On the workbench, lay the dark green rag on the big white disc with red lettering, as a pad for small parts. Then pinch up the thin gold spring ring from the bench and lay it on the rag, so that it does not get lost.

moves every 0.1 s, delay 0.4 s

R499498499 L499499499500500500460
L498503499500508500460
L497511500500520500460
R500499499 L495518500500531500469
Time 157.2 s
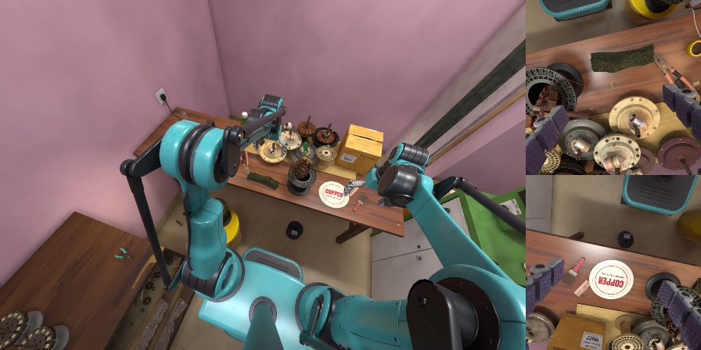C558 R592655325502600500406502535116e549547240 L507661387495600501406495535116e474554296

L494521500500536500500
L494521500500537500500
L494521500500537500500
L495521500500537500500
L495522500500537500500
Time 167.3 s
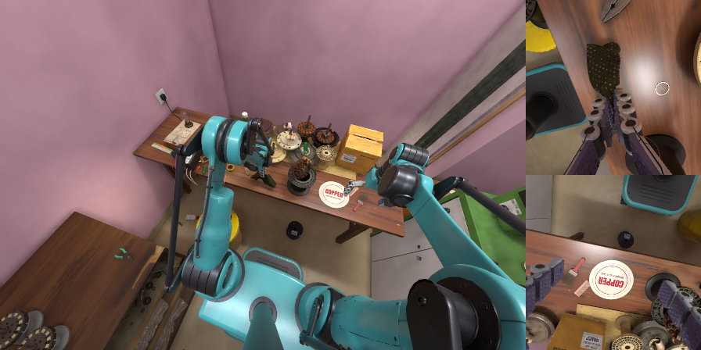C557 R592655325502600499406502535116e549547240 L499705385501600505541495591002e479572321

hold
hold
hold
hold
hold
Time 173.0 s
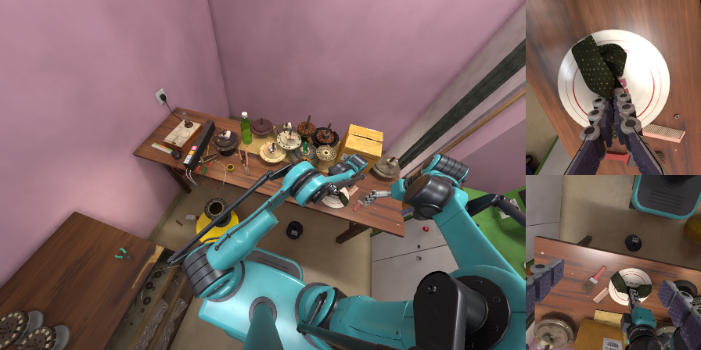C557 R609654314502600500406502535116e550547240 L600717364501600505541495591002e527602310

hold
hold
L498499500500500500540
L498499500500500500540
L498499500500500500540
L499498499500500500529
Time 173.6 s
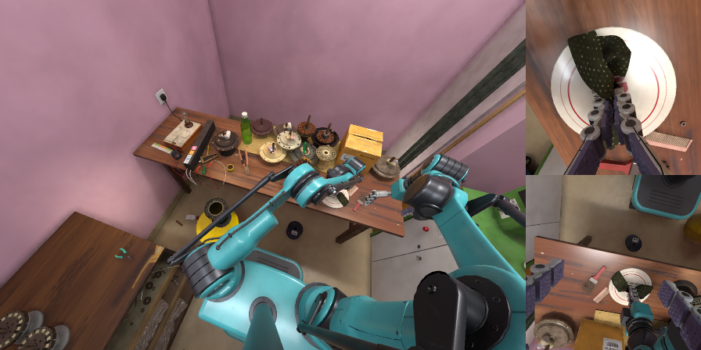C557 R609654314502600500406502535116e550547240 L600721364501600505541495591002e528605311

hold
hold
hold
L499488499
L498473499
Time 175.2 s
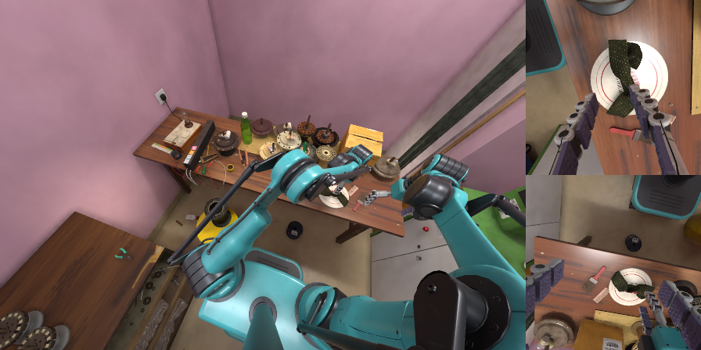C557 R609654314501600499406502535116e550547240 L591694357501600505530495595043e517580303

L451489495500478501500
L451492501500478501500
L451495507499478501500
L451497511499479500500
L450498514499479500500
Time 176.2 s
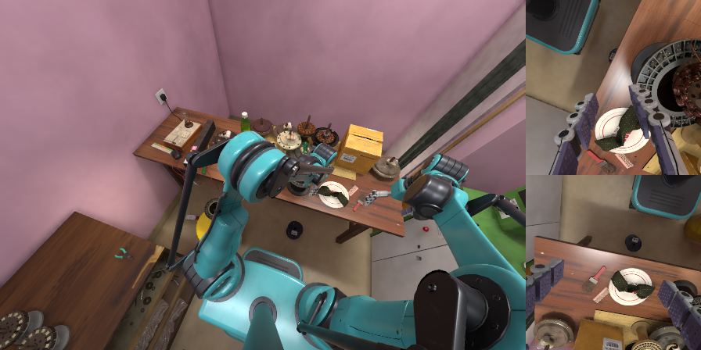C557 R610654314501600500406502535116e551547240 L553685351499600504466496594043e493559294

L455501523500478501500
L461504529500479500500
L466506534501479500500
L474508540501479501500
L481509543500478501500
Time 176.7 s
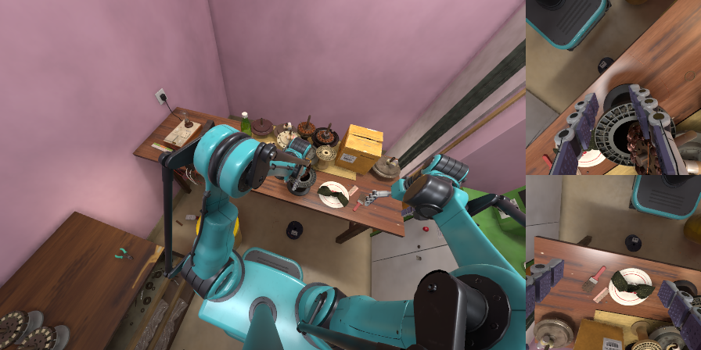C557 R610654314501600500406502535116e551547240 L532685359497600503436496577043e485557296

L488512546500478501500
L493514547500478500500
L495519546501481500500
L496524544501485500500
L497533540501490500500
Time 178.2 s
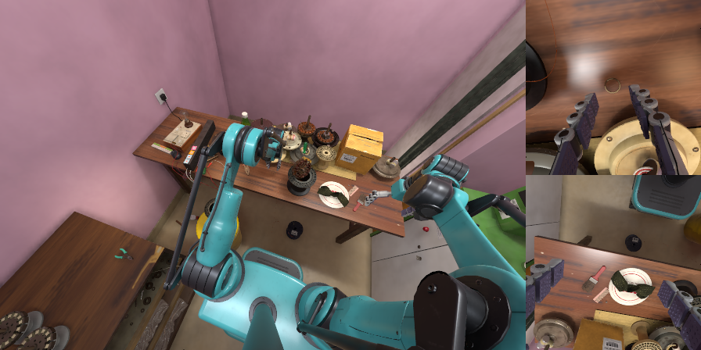C558 R610654314502600500406502535116e551547239 L515713403496600501404496526043e486585330

L500508499500499500500
L500517499500497500500
L501524499
L500524499500498500500
L500519499
L499514499500499500500
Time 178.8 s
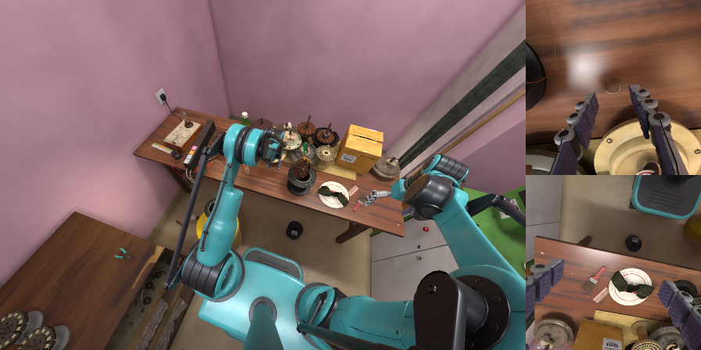C557 R610654314502600500406502535116e551547240 L515715404496600501403495526043e487585330

L500508499
hold
hold
hold
L499502499500500500490
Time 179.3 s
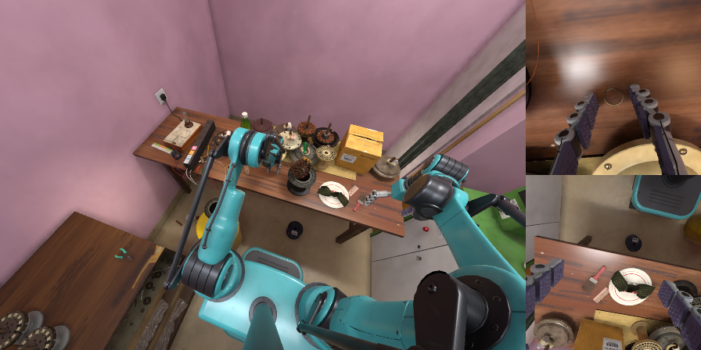C558 R610654314502600500406502535116e551547239 L516724403495600501403495523044e488592334

L499502499500500500490
L499502499500500500490
L499503500500500500484
hold
hold
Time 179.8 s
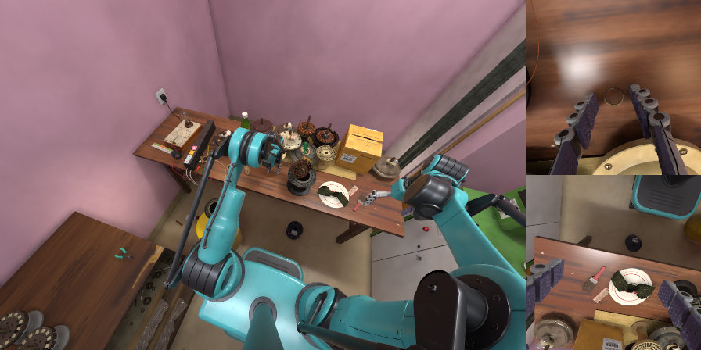C557 R610654314502600500406502535116e551547240 L516724404495600501403495523043e488592334

hold
hold
hold
hold
hold
hold
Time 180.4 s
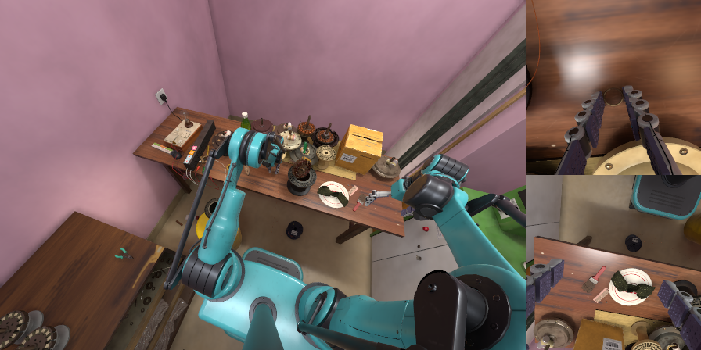C557 R610654315502600500406502535116e551547240 L516724404495600501403495523026e488593335

L499496500
L498488500
L498478500
L498472499
L499478498
L499488499
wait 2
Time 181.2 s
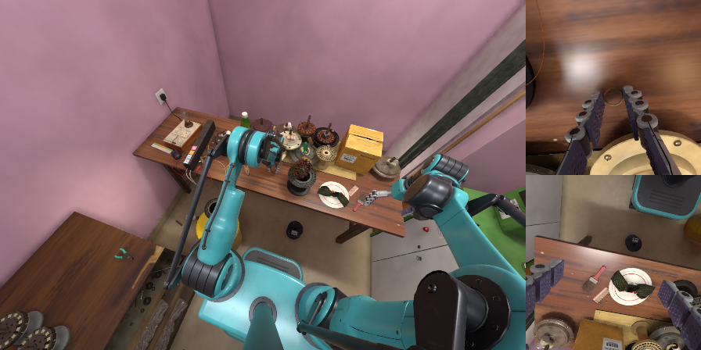C558 R610654314502600499406502535116e551547239 L515720403495600501403495523026e488590333

hold
L499487494
L500475489
L500462483
L500455479
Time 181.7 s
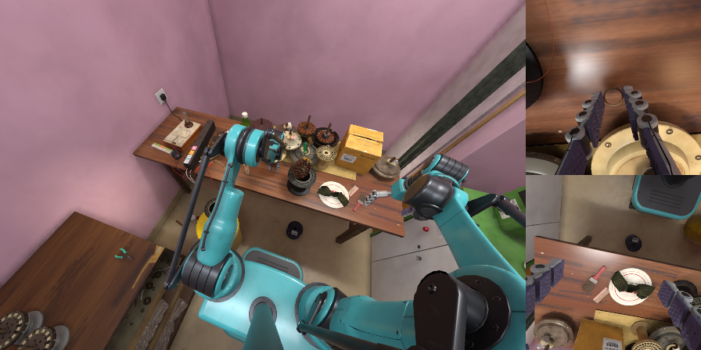C558 R610654314502600499406502535116e551547239 L515716403495600501403495523026e487587331

L500452471
L501453462
L501461452
L502470445
L508479442
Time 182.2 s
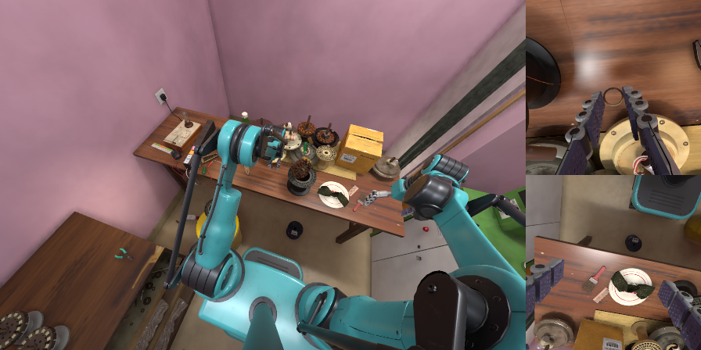C558 R610654314502600499406502535116e551547239 L515703398495600501403495523026e485578324

L518485443
L531490450
L542493458
L551496467
L557498473
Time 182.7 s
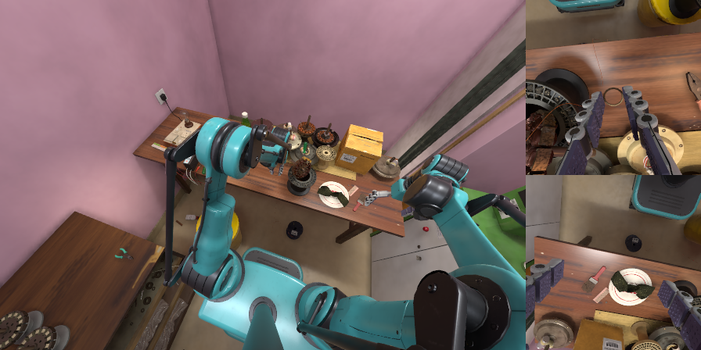C557 R610654314502600499406502535116e551547240 L518689377495600501403495523026e482562307

L559499478
L560499479
L559499480
L559500479
L559500482
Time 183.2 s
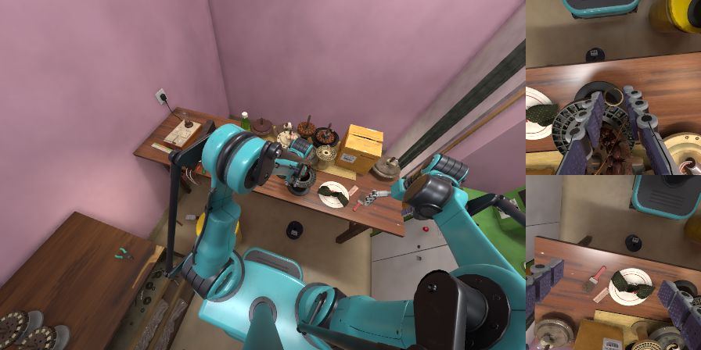C557 R610654314502600499406502535116e551547240 L538687360495600501403495523026e488559298

L560501485
L561502491
L561504496
L561506501
L560510506
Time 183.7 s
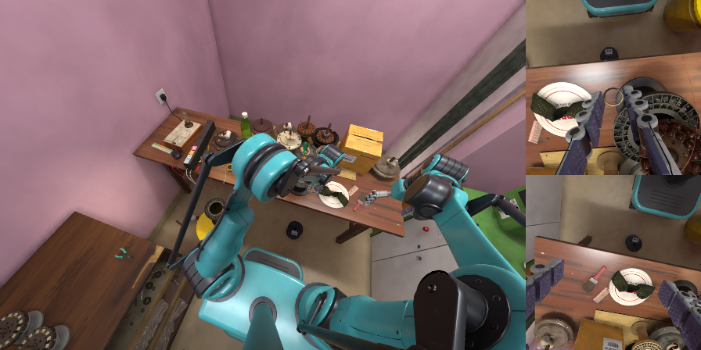C557 R610654314502600500406502535116e551547240 L564687352494600501403494523026e499563297

L558517509
L553524510
L545532508
L536537506
L526537505
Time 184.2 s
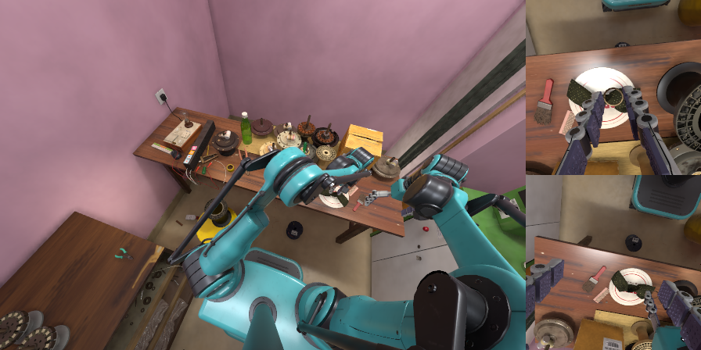C557 R609654314502600500406502535116e550547240 L591691352494600501403494523026e514575299

L518532504
L509520502
L503509500
hold
hold
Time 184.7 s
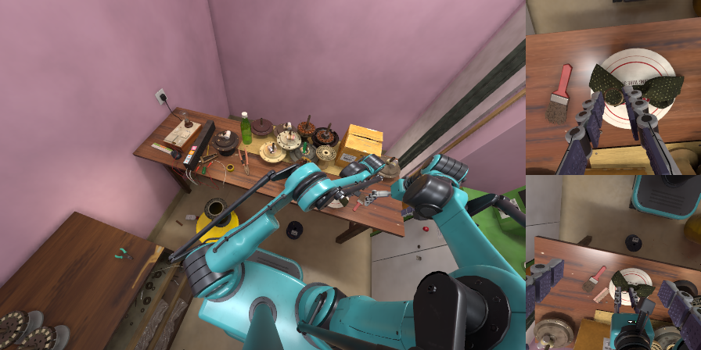C557 R609654314502600500406502535116e550547240 L609706355494600501403494523026e527595304

hold
L501507500
L502515500
L502520500
L500518500
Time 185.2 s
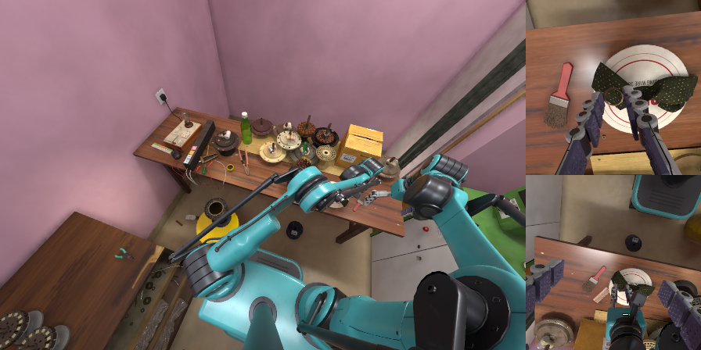C557 R609654314502600500406502535116e550547240 L610710355495600501403495523026e529600305

L499515500
L498513499
L499508499
hold
hold
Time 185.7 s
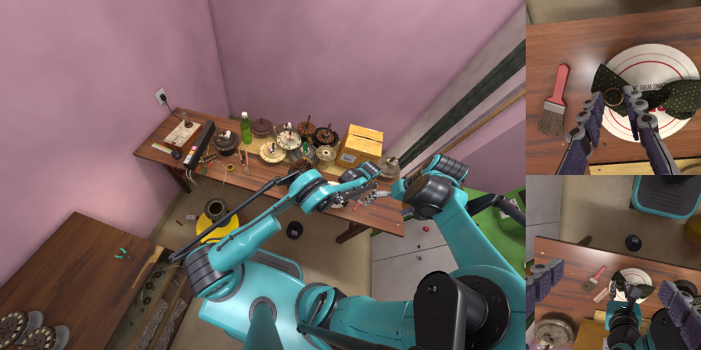C557 R609654314502600500406502535116e550547240 L611717355495600501403495523026e531604305

hold
L498498500500500500513
hold
hold
L499498499
L499497499
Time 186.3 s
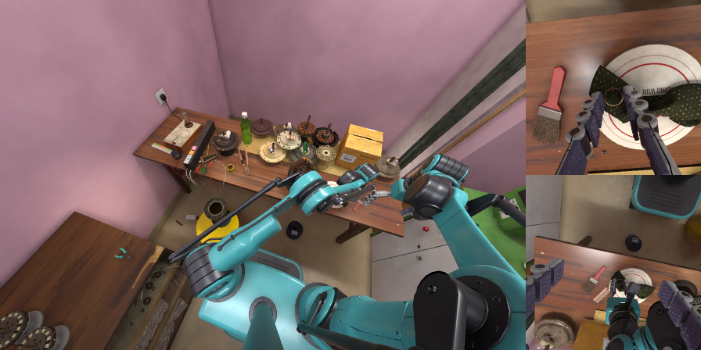C557 R609654314502600500406502535116e550547240 L611720355495600501403495523026e532607306

L499489499
L499479499
L499466498
L498456496
L496447490
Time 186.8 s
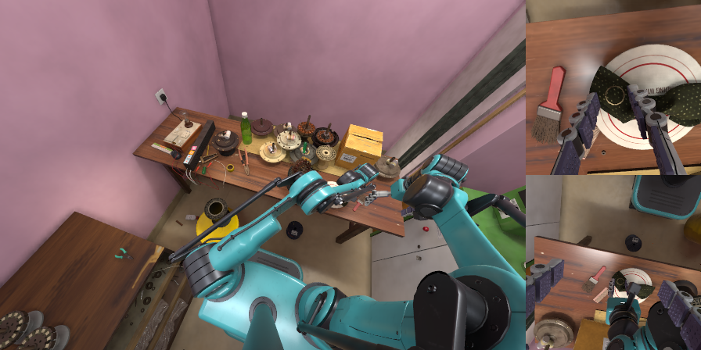C557 R609654314502600500406502535116e550547240 L611720355495600501403495523040e532607306

L493443484
L491446477
L490453475
L491463477
L493472481
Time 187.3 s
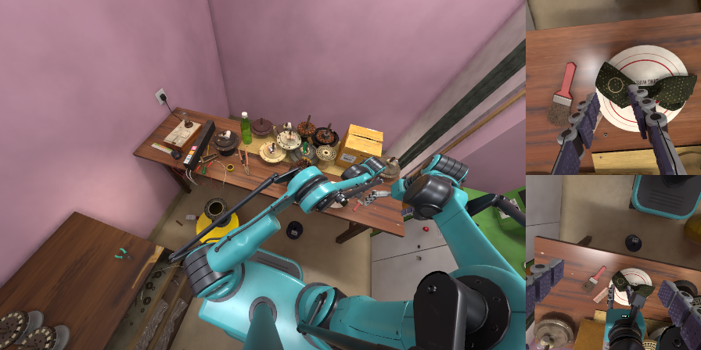C557 R609654314502600499406502535116e550547240 L611706354495600501403495523040e529597303

L495483489
hold
L498496498
hold
hold
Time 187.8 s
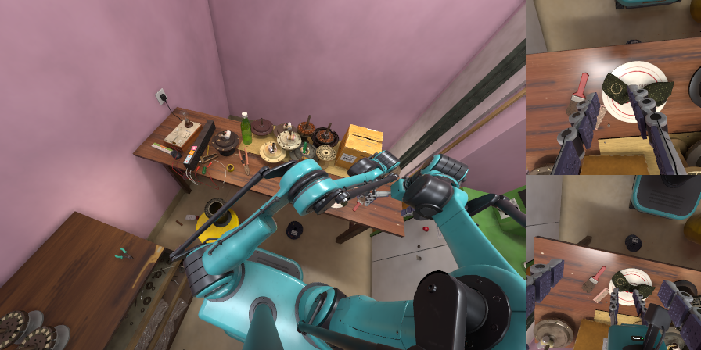C557 R609654314502600500406502535116e550547240 L608687345495600501403495523039e522581296

hold
hold
hold
hold
L499498499
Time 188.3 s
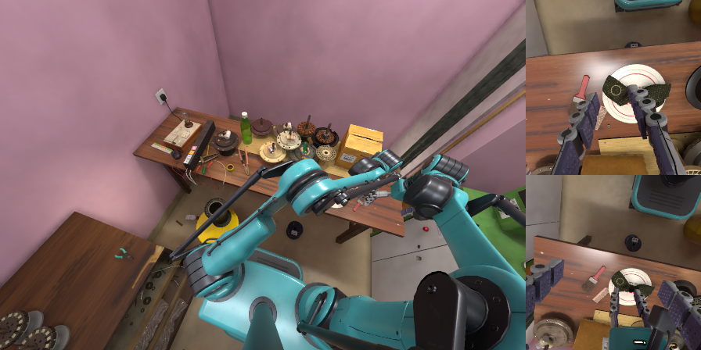C557 R609654314501600500406501534116e550547240 L607685344495600500403495523040e521580296

hold
hold
hold
hold
hold
